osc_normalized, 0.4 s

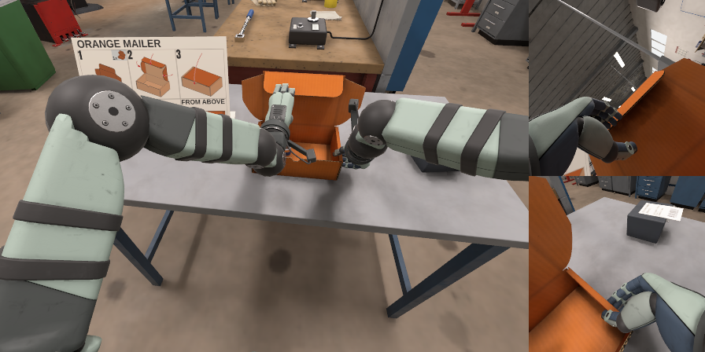R 635 -131 56, 53 51 -68, 25 -86 -45, 10, tips 13 26 104, 17 46 105, 4 49 105, -10 48 102. L 683 16 163, 87 -10 -48, -49 -1 -87, 41, tips 12 -13 104, 18 -67 105, 3 -66 104, -9 -68 100. Base. Camera 134 9 494, 67 9 -73, 12 -99 0

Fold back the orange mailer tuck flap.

[0.001, 0.005, -0.002, 0.000, 0.000, 0.000, 1.00, 0.000, 0.000, 0.000, 0.000, 0.000, 0.000, 0.000, 0.000, 0.000, 0.000, 0.000, 0.000, -0.235, 0.007, 0.096, 0.006, 0.087, 0.000, -0.02, 0.000, 0.000, 0.000, 0.000, 0.000, 0.000, -0.001, 0.009, 0.003, -0.005, 0.008, 0.008, 0.000, 0.000, 0.000]
